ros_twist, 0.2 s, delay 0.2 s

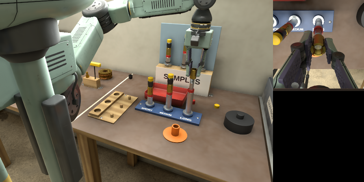R 631 -278 968, 0 0 -100, 0 -100 0, 22. Base. Camera -61 -374 1236, 80 38 -47, 43 -90 -1

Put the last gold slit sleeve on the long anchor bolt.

twist: {linear: {x: 0.001, y: 0.002, z: -0.068}, angular: {x: 0.00, y: 0.00, z: 0.00}}
gripper: {position: 0.000}
cmd_vel: {linear: {x: 0.000, y: 0.000}, angular: {z: 0.00}}
